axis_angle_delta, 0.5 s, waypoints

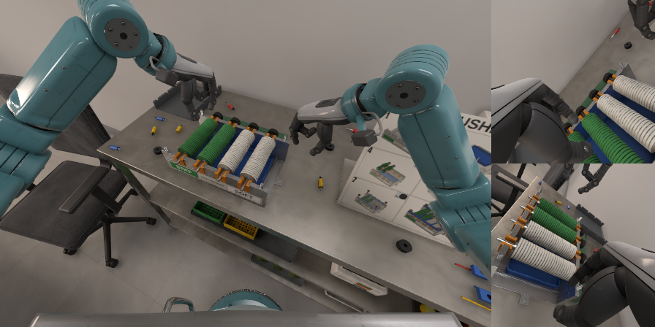R 456 -141 1033, 1 -1 -100, 73 69 0, 20, tips 15 23 124, 15 71 125, 6 44 74. L 526 101 1083, 0 0 -100, -80 60 0, 19, tips 15 -23 124, 15 -70 126, 6 -43 75. Base. Head 0 52. Camera 144 1 1358, 62 0 -78, 0 -100 0

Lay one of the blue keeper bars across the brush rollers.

right position: -0.1 -0.1 0.0; rotation: 0.97 -0.20 0.11 0.1; thumb: 0.0 0.0 0.0; index: 0.0 0.0 0.0; middle: 0.0 -0.1 -0.1
left position: -0.1 -0.1 0.1; rotation: 0.37 0.03 -0.93 0.4; gripper: 2.0; thumb: 0.0 0.1 0.0; index: 0.0 0.0 0.0; middle: 0.0 0.0 -0.1
base: -3.8 -13.6 -14.1
